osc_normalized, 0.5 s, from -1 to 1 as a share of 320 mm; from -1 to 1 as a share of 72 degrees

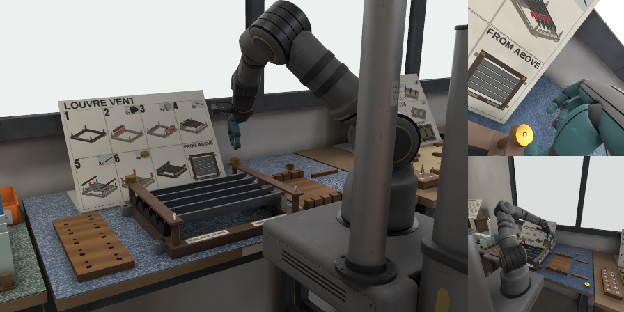R 555 18 125, 0 0 -100, 93 -36 0, 29, tips 14 11 95, 13 69 98, 5 36 69. Base. Camera -466 625 421, 83 -49 -26, -51 -86 -1

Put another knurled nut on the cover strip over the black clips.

[0.000, 0.000, 0.000, 0.000, 0.000, 0.000, -1.00, -0.005, -0.054, 0.007, 0.017, 0.043, 0.006, 0.004, 0.154, 0.075, 0.000, 0.000, 0.000]
